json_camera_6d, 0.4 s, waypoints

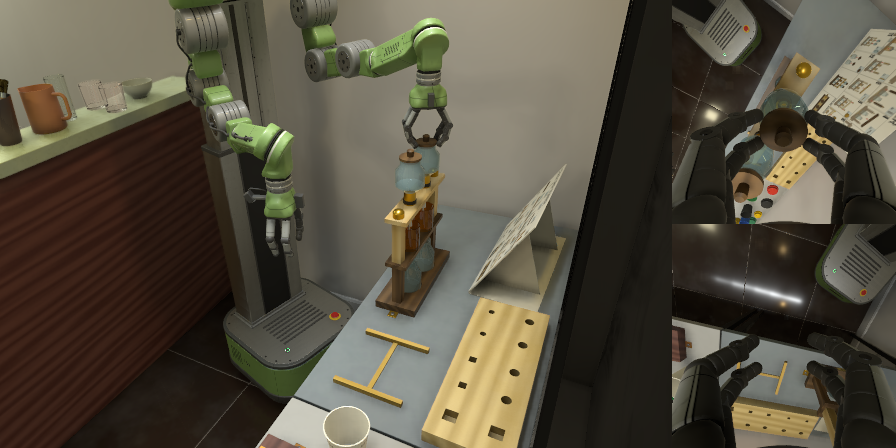R -117 47 1197, 6 86 51, 22 -51 83, 53, tips 18 -35 146, 18 35 146, -18 35 146, -18 -35 146. L 237 -220 1301, 6 86 51, 100 -6 -1, 45, tips 19 30 146, 18 -31 147, -18 -32 147, -18 31 146. Base. Camera 878, -6 -86 -51
{"right": {"position": [-0.117, 0.047, 1.197], "rotation": [-0.974, -0.058, 0.218, 0.217, -0.513, 0.831], "gripper": 0.053, "thumb": [0.018, -0.035, 0.146], "index": [0.018, 0.035, 0.146], "middle": [-0.018, 0.035, 0.146], "ring": [-0.018, -0.035, 0.146]}, "left": {"position": [0.237, -0.220, 1.301], "rotation": [-0.026, -0.509, 0.860, 0.998, -0.063, -0.007], "gripper": 0.045, "thumb": [0.019, 0.030, 0.146], "index": [0.018, -0.031, 0.147], "middle": [-0.018, -0.032, 0.147], "ring": [-0.018, 0.031, 0.146]}, "base": [0.000, 0.000, 0.000]}

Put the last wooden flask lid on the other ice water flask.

{"right": {"position": [-0.118, 0.046, 1.198], "rotation": [-0.972, -0.063, 0.226, 0.226, -0.508, 0.831], "gripper": 0.053, "thumb": [0.018, -0.035, 0.146], "index": [0.018, 0.035, 0.146], "middle": [-0.018, 0.035, 0.146], "ring": [-0.018, -0.035, 0.146]}, "left": {"position": [0.237, -0.225, 1.297], "rotation": [-0.026, -0.507, 0.862, 0.997, -0.071, -0.011], "gripper": 0.058, "thumb": [0.019, 0.039, 0.146], "index": [0.018, -0.039, 0.147], "middle": [-0.018, -0.039, 0.147], "ring": [-0.018, 0.038, 0.146]}, "base": [0.001, 0.000, 0.000]}
